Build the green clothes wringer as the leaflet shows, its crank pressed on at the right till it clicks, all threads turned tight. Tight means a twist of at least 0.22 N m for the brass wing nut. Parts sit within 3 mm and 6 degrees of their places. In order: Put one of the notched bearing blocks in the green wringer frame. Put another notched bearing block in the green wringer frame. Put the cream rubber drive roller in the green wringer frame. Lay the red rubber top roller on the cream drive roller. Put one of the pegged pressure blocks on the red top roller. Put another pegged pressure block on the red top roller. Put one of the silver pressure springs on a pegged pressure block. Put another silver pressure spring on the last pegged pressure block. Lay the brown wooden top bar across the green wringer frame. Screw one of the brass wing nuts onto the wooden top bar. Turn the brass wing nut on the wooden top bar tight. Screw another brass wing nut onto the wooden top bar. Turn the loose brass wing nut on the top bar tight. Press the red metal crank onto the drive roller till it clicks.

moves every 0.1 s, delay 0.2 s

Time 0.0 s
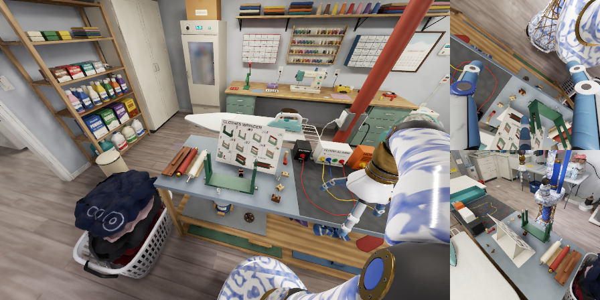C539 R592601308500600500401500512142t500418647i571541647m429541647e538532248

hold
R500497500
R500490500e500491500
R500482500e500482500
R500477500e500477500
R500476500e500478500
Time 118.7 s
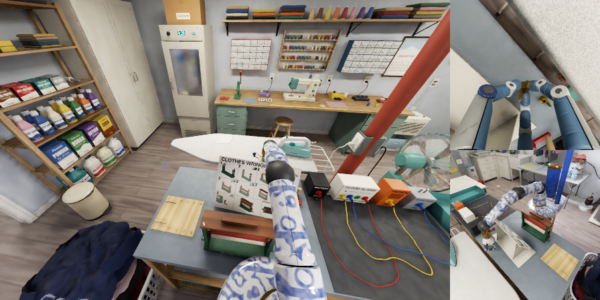C539 R562679415501599511595496532013t500484647i511507646m487508647e548591332

R494432492498447494500
R490432488497445495500
R486433484496444495500
R482436479496445495500
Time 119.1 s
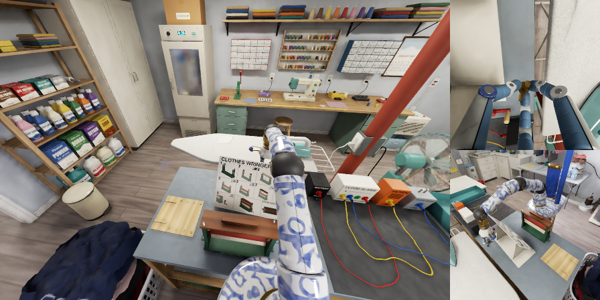C539 R558648411502600509539490592013t500484647i511507646m487508647e549577326

R477440473497445495500
R472447466497445495500
R466454459496444495500
R461465453495444495500
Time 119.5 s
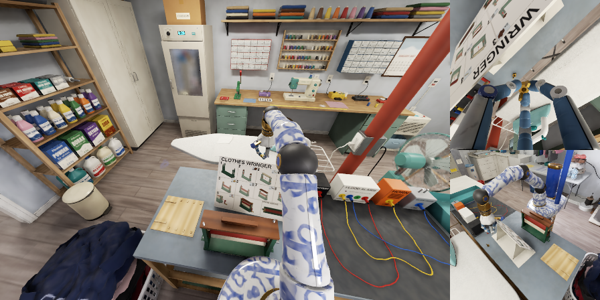C539 R550627401503600509471493595013t500485647i511507646m487508647e547560315

R458477449495444496500
R456488447495444496500i492497496
R455496446495445497500
R454504446495445497500
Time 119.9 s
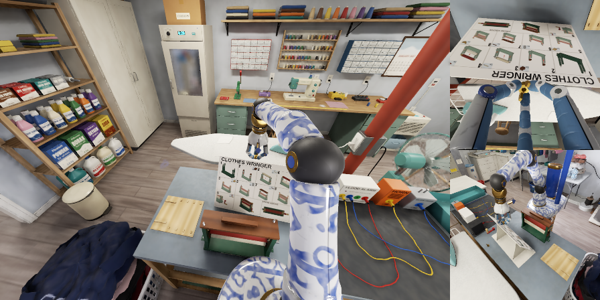C539 R534617381505600507411501546013t500485647i511507646m487508647e544545297

R454510446495444497500
R455514446495445497500
R455515446494444497500
R456514446494445498500
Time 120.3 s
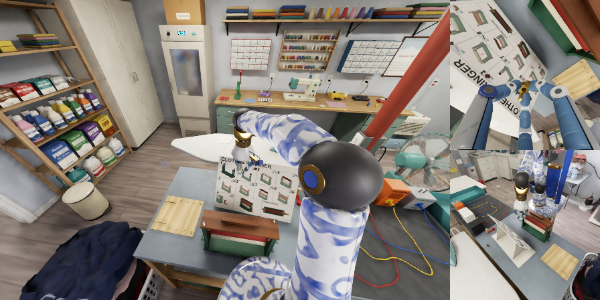C539 R516620358506600505405507468013t500485647i511507646m487508647e541538282

R456514447494445498500
R457514448494446498500
R458514449494446498500
R461513453494451499500t499509495i493498496m512489492
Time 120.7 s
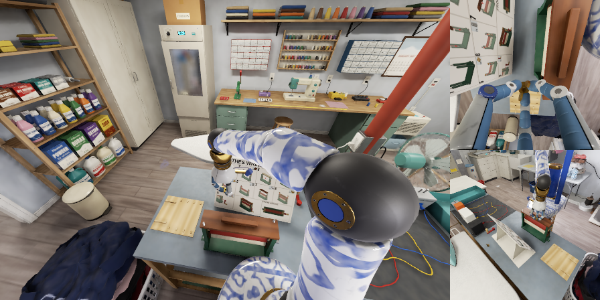C539 R496627333508600503466506406013t500485647i511507646m487508647e538535273

R467510460495458500500
R475508469496468500500
R482506479497478500500
R489504487498486500500
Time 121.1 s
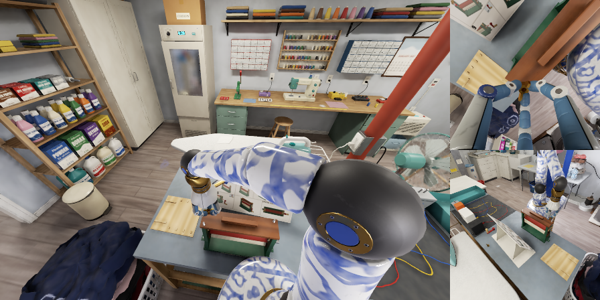C539 R483631318509600502520500402013t500485646i511507646m487508647e536535271

hold
hold
R500499500t499509496i494498497
R500499500500500501500
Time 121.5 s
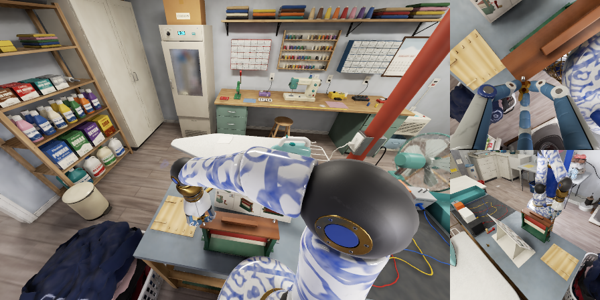C539 R481632315509600501529499404013t500484646i511507646m487508647e535535271

hold
hold
hold
R500503501499493500500
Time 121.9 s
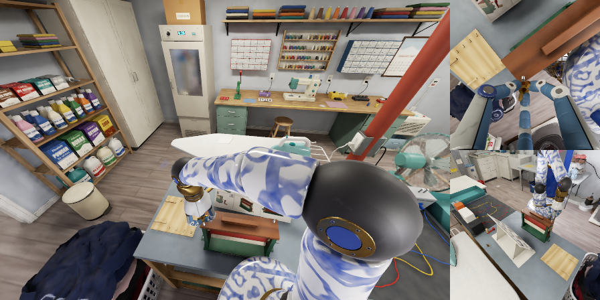C539 R481632315508600501529499404013t500484646i511507646m487508647e535535271

R500505501499484500500
R500507501498476500500
R501508500498472501500e498501502
R501508501498475501500
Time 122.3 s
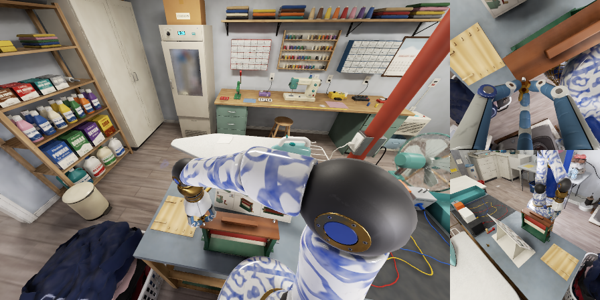C539 R481634316508600501552497415013t500484646i511507646m487508647e535535272

R500507500499482501500
R500508500500491500500
R501509500500497500500
R501510500500499500500
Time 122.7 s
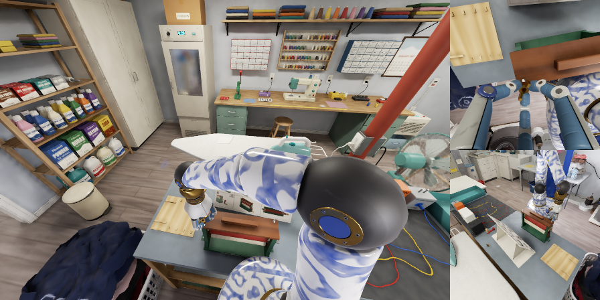C539 R481637316507600501569496428013t500484646i511507646m487508647e535535273

R500509500t499509496i495498498
R500505500
hold
hold
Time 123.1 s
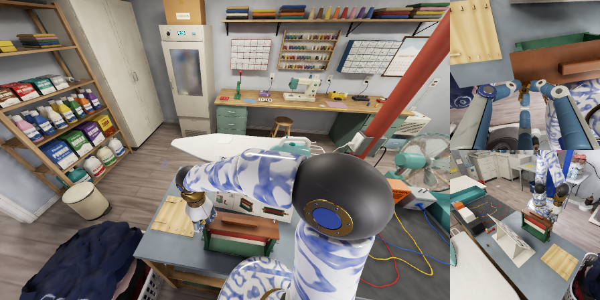C539 R481640316506600501570496429013t500485646i511507646m487508647e535536275

R501502500500522500500
R501502500500544500500
R500502500500554500500
R500502500500556500500
R500502500500555499500
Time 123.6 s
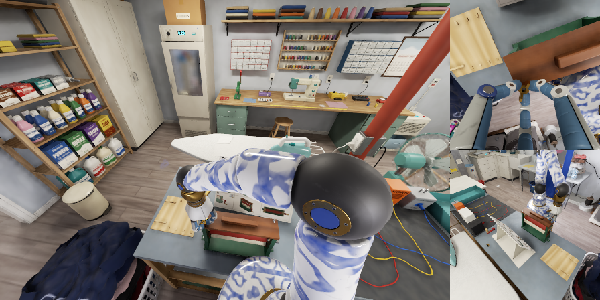C539 R482640316506600499538497407013t500485646i511507646m487508647e534536275

R500502500500555499500
R500502500500555500500
R501502500500556500500
R500502500500555500500
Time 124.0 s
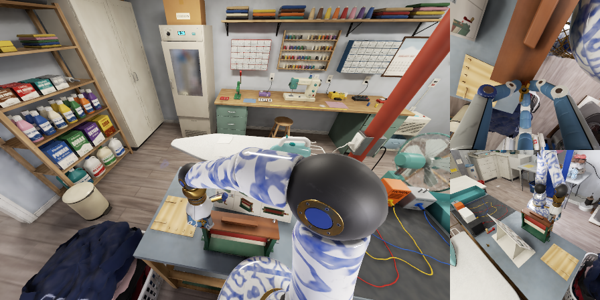C539 R481640316503600495462497408013t500485646i512507646m488508646e533536275

R500502500500556500500t499509496i494499498m511487492
R500501500500556500500
R500501500500555499500
R500501500501556499500
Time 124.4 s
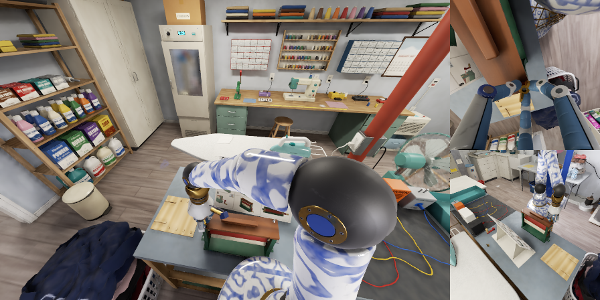C539 R481640316498600495405496471013t500485646i512508646m488508646e533535272

R500501500502555498500
R501501500502555498500
R501501500501556498500
R501501500500556498500
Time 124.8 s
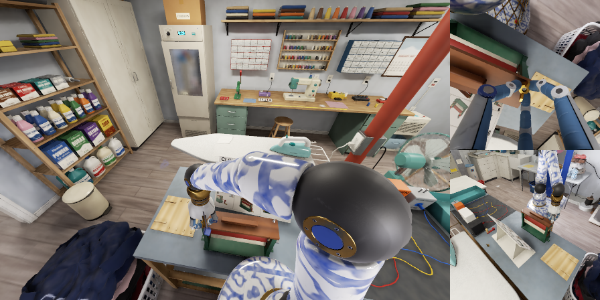C539 R481640316497600499407498538013t500485646i512508646m488508646e533535270

R501501500500552497500
R501501500500533498500
R501501500500514499500
hold
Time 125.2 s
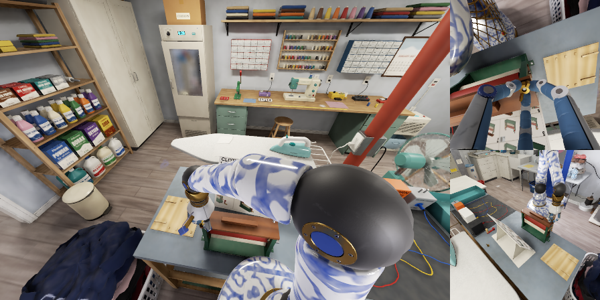C539 R481640316500600500457499590013t500485646i512508646m488508646e532535269

hold
Rt500497499i503501500m498501500
hold
Rt500492502i506503502m494503502
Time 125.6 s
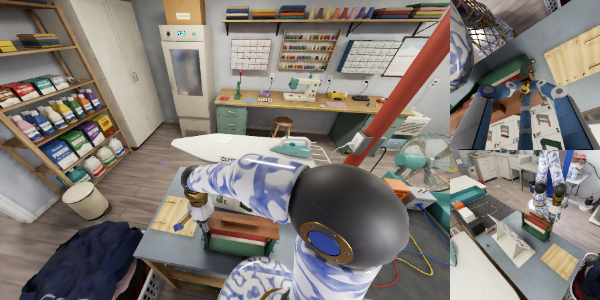C539 R481641316500600500462500592014t500484646i512509646m488509646e532535269

Rt500492502i506504502m493502502
Rt500492502i506504502m493501502
Rt500492502i506504502m493502502
Rt500492502i506504502m494503502
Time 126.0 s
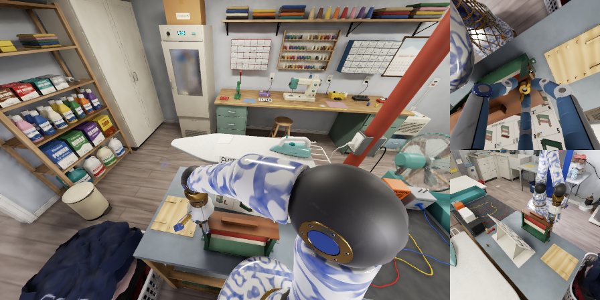C539 R481641316500600500462500593032t500474648i520513648m481512648e532535269

Rt500491502i506503502m494504502
Rt500491501i507503501m494504501
Rt500491501i507503501m494503501
Rt500491501i507503501m494503501
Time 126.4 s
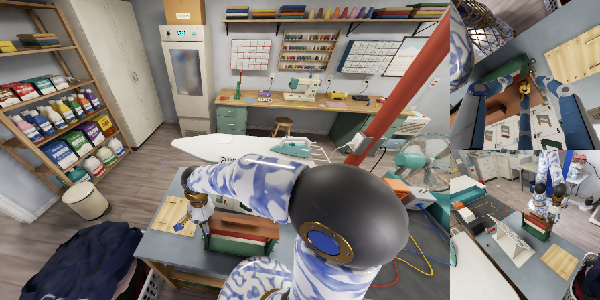C539 R481641316500600500462500593048t500464650i526516651m475515650e532535269

Rt500491500i507503501m494503501
R500499501t500469497i524513500m476513501
R498494506501500500500t500470496i524514499m476513500
R496488512502500501500t500476496i522513497m475513498
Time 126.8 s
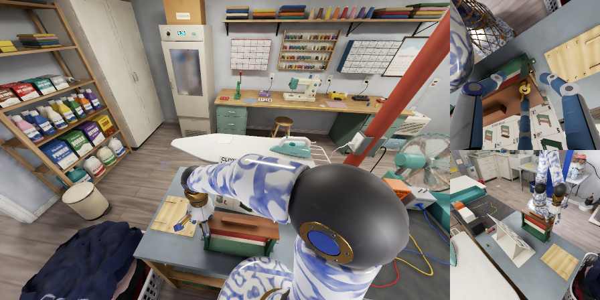C539 R481641316500600500462500593075t500447651i538522652m465520652e532535269

R493483521504500502500t500488498i518510495m478513495
R491482528505500502500t500494499m482511494
R488485534506500502500m491506496
R488491535506500503500m498501499
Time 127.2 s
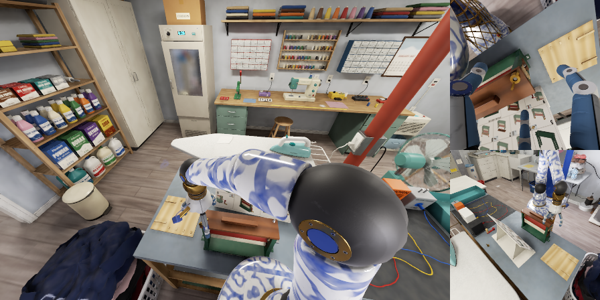C539 R478634326498600506462494592137t500422647i564537648m434538647e531535271

R490498530505500503500t500502500m501499500
R492504522504500502500
R495510513503500501500
R498515505
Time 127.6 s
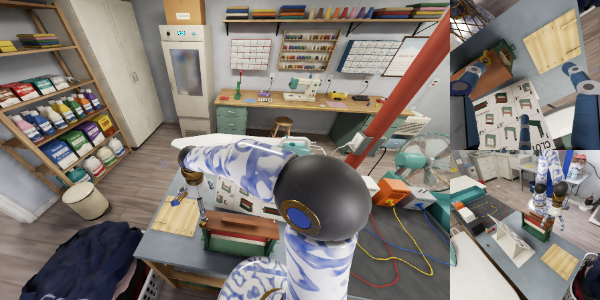C539 R473633337495599512463487592136t500423647i566538647m434538647e529537277

R500511500
hold
hold
hold
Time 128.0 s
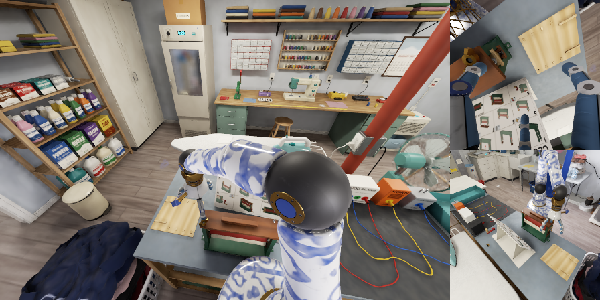C539 R473637338495599513462486592136t500423647i566538647m434538647e528538279

R510499498
R519499494501500501500
R517499486
R509500479
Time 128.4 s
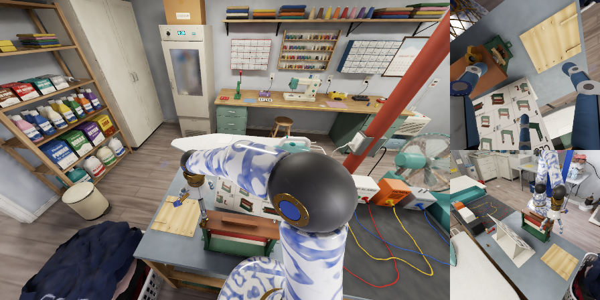C539 R477637337494599514463485592135t500425647i566538647m434538647e530537276

R496501478
R485500481
R478500492t500496499
R476500504t500497499
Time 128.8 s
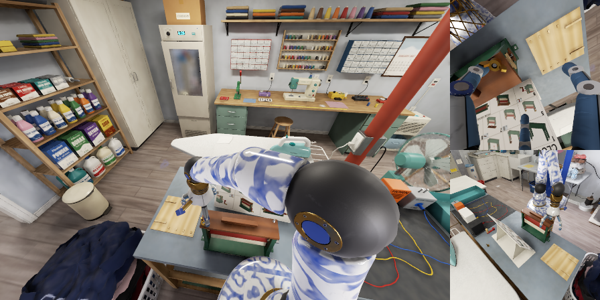C539 R476637329494599514462485591135t500425647i566538647m434538647e531535271

R483500516t500499499
R492500522500500500500
R505500522t500504501
R515500518t500506502
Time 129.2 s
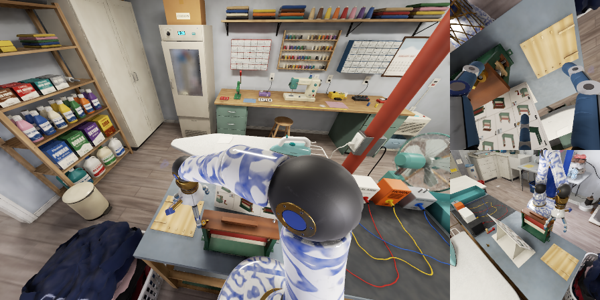C539 R470637333494599514462485591139t500419645i566538647m434538647e527538277

R524501508t500506502
R526501497
R518500484
R508500477
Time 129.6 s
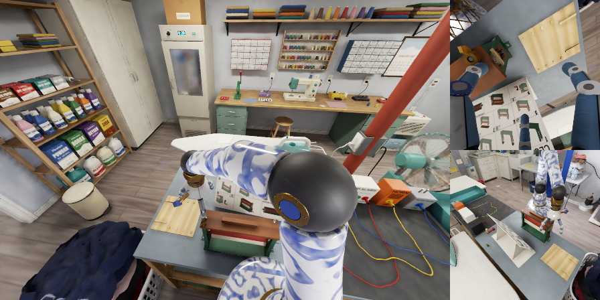C539 R478637336494599514463485592134t500427647i566538647m434538647e530537276

R495500477t500497499
R485500482t500496499
R478500494t500495499
R476500505
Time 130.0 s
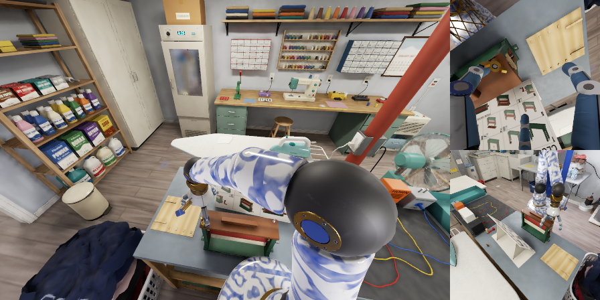C539 R476637329494599514462485591135t500426647i566538647m434538647e531535271

R483500516
R492500522
R506500522t500503501
R516500517t500505501
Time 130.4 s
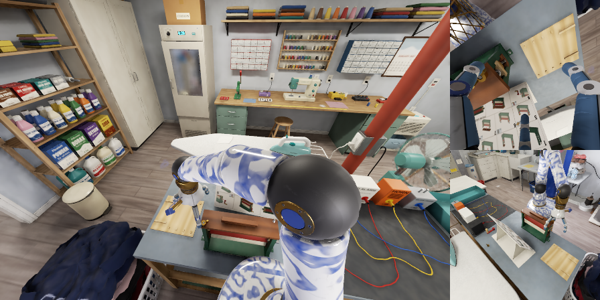C539 R470637335494599513462485591139t500419645i566538647m434538647e527538278

R524500507t500506501
R525500496
R518500484
R507500477t500498500
